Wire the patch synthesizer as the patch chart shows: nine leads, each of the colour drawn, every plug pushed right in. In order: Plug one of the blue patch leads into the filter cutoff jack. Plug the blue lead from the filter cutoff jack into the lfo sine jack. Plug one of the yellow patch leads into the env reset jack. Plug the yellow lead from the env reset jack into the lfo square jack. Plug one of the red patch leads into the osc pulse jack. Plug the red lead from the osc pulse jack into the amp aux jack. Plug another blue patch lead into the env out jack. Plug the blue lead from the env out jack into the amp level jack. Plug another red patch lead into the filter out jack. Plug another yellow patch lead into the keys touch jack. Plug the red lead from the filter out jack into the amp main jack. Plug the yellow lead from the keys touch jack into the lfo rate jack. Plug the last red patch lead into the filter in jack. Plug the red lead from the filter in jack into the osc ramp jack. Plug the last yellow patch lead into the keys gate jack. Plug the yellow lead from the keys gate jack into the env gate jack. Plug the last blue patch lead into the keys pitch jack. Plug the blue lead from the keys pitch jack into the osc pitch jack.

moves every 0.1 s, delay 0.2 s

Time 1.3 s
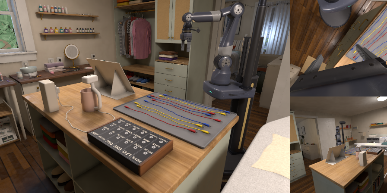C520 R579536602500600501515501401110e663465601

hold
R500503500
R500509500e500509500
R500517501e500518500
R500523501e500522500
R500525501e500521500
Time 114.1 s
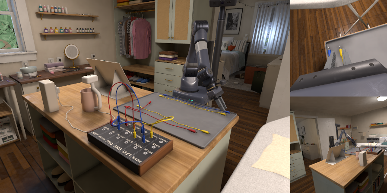C520 R618610488543581461433500426023e593495564

hold
hold
R498486504
R497476507
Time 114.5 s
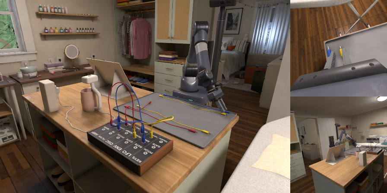C520 R618611488544581461433500426023e593495563

hold
R500501500500499500500
R502514497
R502518496
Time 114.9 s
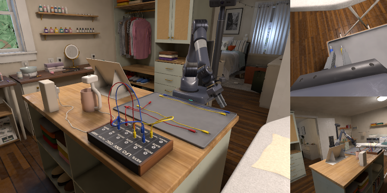C520 R617605490544581461433500425023e593493568

R501512498
hold
R499500501
hold
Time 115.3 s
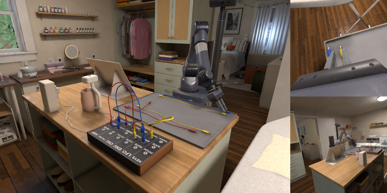C520 R618611488544581461434500425023e593495563

hold
hold
R497485502
R494475502
hold
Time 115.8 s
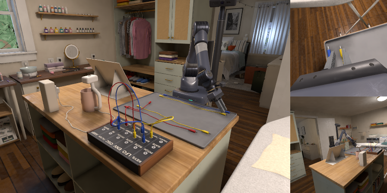C520 R618610488544581461434500425023e593495565

R500500501
R504513500
R505518500
R503513500
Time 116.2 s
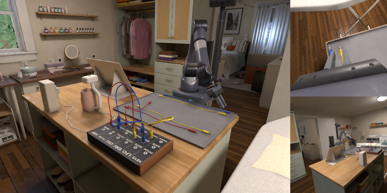C520 R617606489544581461434500425023e593494566

hold
hold
hold
hold
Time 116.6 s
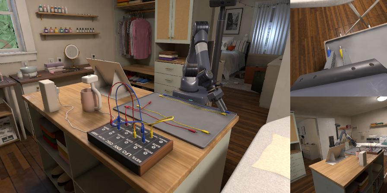C520 R618610488544581461434500425023e593495563

R502486499
R504475498
R502484500
R499502502500501500500
R497514502
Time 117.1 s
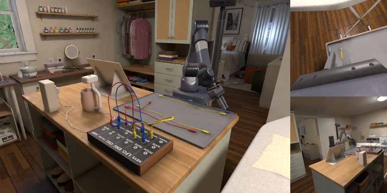C520 R619604487544581461434500425023e594493567

R496518503
R497512503
hold
R499500501
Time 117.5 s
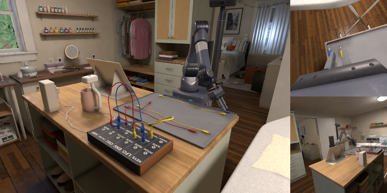C520 R618610488544581461433500426023e594495564

hold
hold
hold
R496500499500501500500
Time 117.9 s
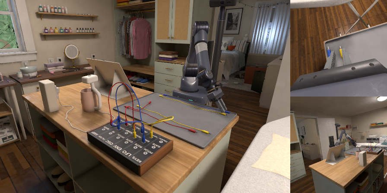C520 R618611488544581461433500426023e593495563

R492502498500502500500
R493504498
R498505500
R500506501
R500506501
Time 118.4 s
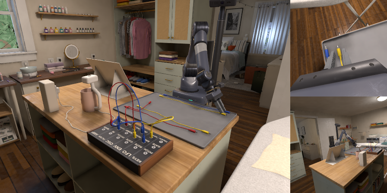C520 R615612487543581460432500427023e593496562

R499506501
R499504501
R500502501
hold
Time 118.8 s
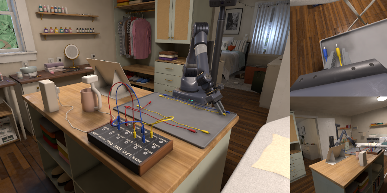C520 R615615487543581460432500427023e593498560

hold
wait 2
R500502501500500500477
hold
hold
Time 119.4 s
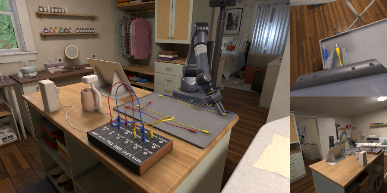C520 R615615487543581459432500427023e593498560

hold
hold
hold
R499493500501499501500
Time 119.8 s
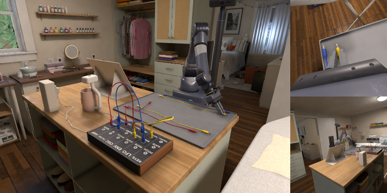C520 R615615487543581459432499427011e592498560

R496479498500498503500
R491466492498492509500
R484461486496484519500
R474466476494479526500
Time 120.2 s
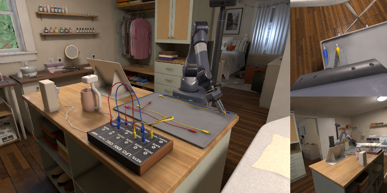C520 R614607485540583461436495423011e593494565

R464477466493476530500
R456487459493475531500
R453492455493475531500
R451493454493475531500
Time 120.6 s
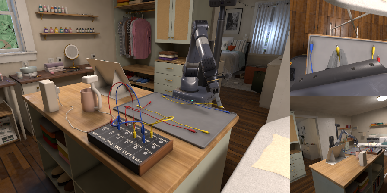C520 R600596471516591463475467409011e593495564

R450494454493475531500
R449494453493474532500
R449495453493474531500
R450494453492474531500
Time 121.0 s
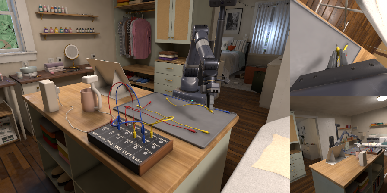C520 R578593451490589455528459413011e590503553

R450494453492475531500
R449497455493475531500
R446501459493475530500
R444506463493477527500
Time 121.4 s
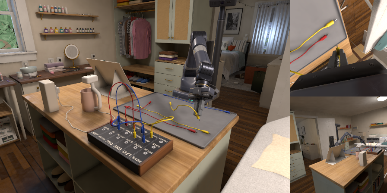C520 R557591430472575440573475436011e585514543

R443510467494481523500
R445512470496487515500
R448509471498493507500
R458507475
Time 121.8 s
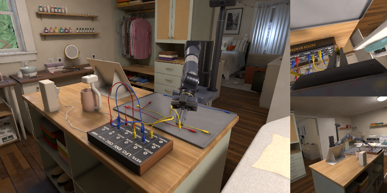C520 R533595415469560426592498460011e573529535

R470506481
R482505489
R492502497
hold
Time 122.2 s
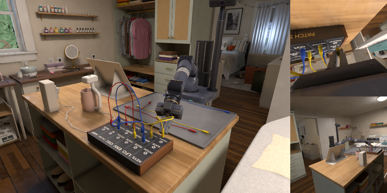C520 R519598406469560426592500462011e565549529

hold
R500500501
hold
hold
